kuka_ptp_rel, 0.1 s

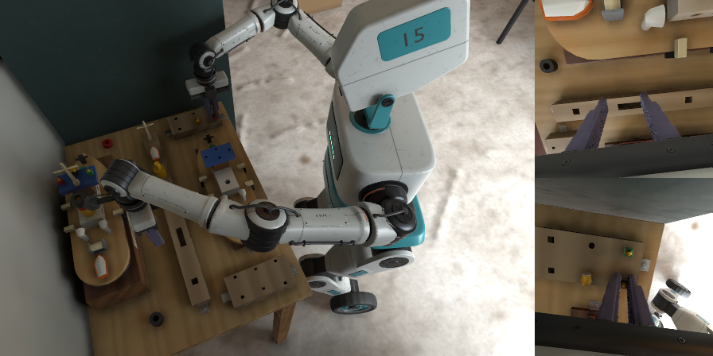R joints 114 48 -116 90 -74 83 -73, 505 -294 48, 0 0 -100, -94 -35 0, 12. L joints 109 11 -107 35 -69 98 -136, 623 190 137, -1 0 -100, 38 -92 0, 56. Torso joints 230. Base. Camera 346 599 1011, -2 -54 -84, -100 4 0

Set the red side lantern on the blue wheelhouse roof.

R: PTP_REL {A1 0.59, A2 -0.11, A3 0.38, A4 -0.22, A5 0.40, A6 0.87, A7 -0.04}
R: GRIP(0.0)
L: PTP_REL {A1 0.02, A2 0.04, A3 0.01, A4 0.07, A5 0.00, A6 -0.01, A7 0.03}
